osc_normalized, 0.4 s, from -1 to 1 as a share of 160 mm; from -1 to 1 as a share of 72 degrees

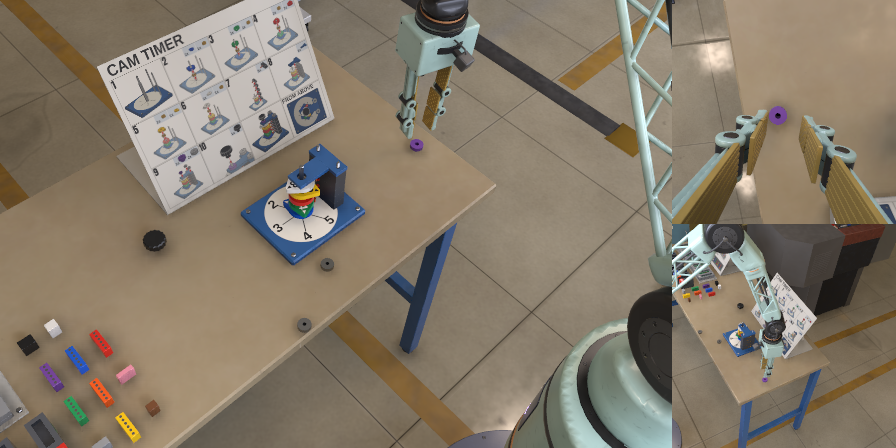R 656 -243 889, 0 1 -100, 26 97 1, 42. Camera 85 585 1860, 41 -43 -80, -68 -73 5

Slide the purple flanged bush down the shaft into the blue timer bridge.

[-0.001, -0.041, -0.112, 0.002, -0.004, 0.032, 0.52]
